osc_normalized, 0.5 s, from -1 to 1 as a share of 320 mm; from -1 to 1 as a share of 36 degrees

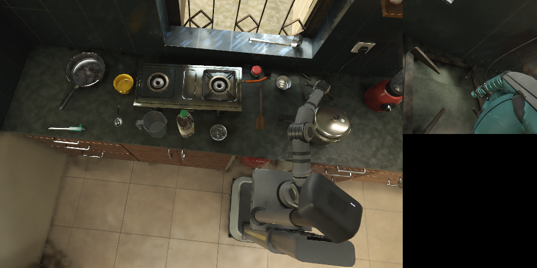R 667 -143 97, -1 0 -100, 79 -61 -1, 57, tips 13 -8 104, 13 87 105, 5 36 62. Base. Camera -80 447 1402, 30 3 -95, 11 -99 1

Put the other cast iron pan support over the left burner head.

[0.010, 0.001, -0.048, 0.001, -0.002, -0.004, -0.44, 0.000, -0.003, -0.002, 0.000, 0.000, 0.000, 0.000, 0.000, 0.000, 0.000, 0.000, 0.000]
